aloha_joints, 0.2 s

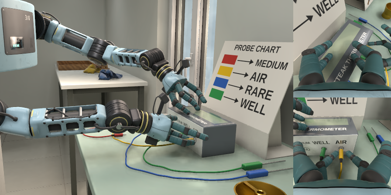R joints 22 20 -22 78 46 -22 69, 681 -159 60, 87 39 -31, 41 -91 0, 112, tips 19 -92 115, 19 92 115, -19 17 131, -19 -17 131. L joints 65 9 -70 59 -135 40 -69, 702 -39 117, 67 -42 -62, -53 -85 0, 46, tips 19 31 131, 19 -31 131, -19 -33 131, -19 32 131. Torso joints 742. Base. Camera 625 -939 326, -8 98 -20, 100 9 1
[1.141, 0.156, -1.213, 1.027, -2.358, 0.705, -1.210, 0.41, 0.019, 0.031, 0.131, 0.019, -0.031, 0.131, -0.019, -0.033, 0.131, -0.019, 0.032, 0.131, 0.389, 0.343, -0.386, 1.365, 0.799, -0.390, 1.202, 1.00, 0.019, -0.092, 0.115, 0.019, 0.092, 0.115, -0.019, 0.017, 0.131, -0.019, -0.017, 0.131, 0.742, 0.000, 0.000, 0.000]

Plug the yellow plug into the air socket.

[1.134, 0.143, -1.220, 1.001, -2.365, 0.697, -1.209, 0.42, 0.019, 0.031, 0.131, 0.019, -0.031, 0.131, -0.019, -0.038, 0.131, -0.019, 0.042, 0.131, 0.354, 0.378, -0.394, 1.402, 0.840, -0.361, 1.180, 1.00, 0.019, -0.092, 0.115, 0.019, 0.091, 0.115, -0.019, 0.017, 0.131, -0.019, -0.018, 0.131, 0.741, 0.000, 0.000, 0.000]
